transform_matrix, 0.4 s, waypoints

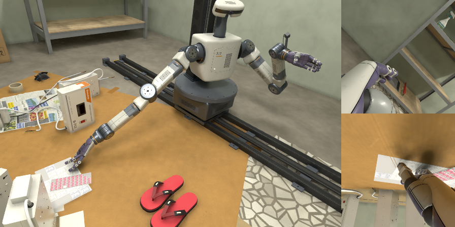R 200 -982 103, -7 -97 22, 41 -23 -89, 16, tips 56 104 74, 23 118 119, 2 152 100, -17 145 97, -40 123 85. L 539 198 589, 81 -58 -7, -59 -81 -4, 96, tips 15 12 123, 21 -106 124, 4 -106 125, -13 -107 122, -28 -104 102. Base. Camera 1221 -936 962, -74 40 -55, 44 90 7
right matrix: -0.911 0.406 -0.068 0.200 -0.028 -0.227 -0.974 -0.982 -0.411 -0.885 0.218 0.103; gripper: 0.016; thumb: 0.056 0.104 0.074; index: 0.023 0.118 0.119; middle: 0.002 0.152 0.100; ring: -0.017 0.145 0.097; little: -0.040 0.123 0.085
left matrix: 0.032 -0.585 0.810 0.539 -0.072 -0.810 -0.582 0.198 0.997 -0.040 -0.068 0.589; gripper: 0.096; thumb: 0.015 0.012 0.123; index: 0.021 -0.106 0.124; middle: 0.004 -0.106 0.125; ring: -0.013 -0.107 0.122; little: -0.028 -0.104 0.102
base: 0.000 0.000 0.000

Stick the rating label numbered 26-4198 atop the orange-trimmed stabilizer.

right matrix: -0.915 0.398 -0.065 0.192 -0.028 -0.223 -0.974 -0.983 -0.402 -0.890 0.215 0.101; gripper: 0.019; index: 0.022 0.118 0.119; middle: 0.004 0.157 0.095
left matrix: 0.032 -0.585 0.811 0.539 -0.073 -0.810 -0.582 0.197 0.997 -0.040 -0.068 0.589
